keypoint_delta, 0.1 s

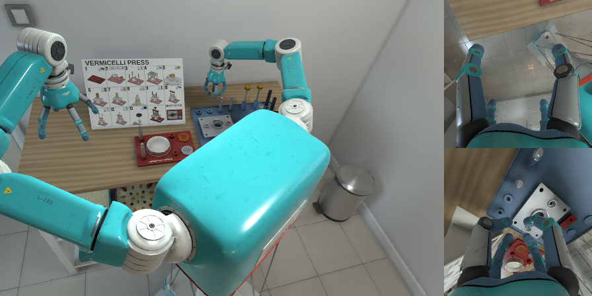R 60 818 1098, 0 100 0, 10 0 -100, 30, tips 0 -21 123, 21 0 123, 0 22 123, -22 0 123. L -338 564 571, 0 100 0, 67 0 74, 126, tips 0 73 123, 73 0 123, 0 -73 123, -73 0 123. Base. Camera 973, 9 73 68, 99 -12 0

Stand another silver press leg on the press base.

R531515535500500496499500505t500500500i500500500m500500500r500500500 L500500500 B500500500
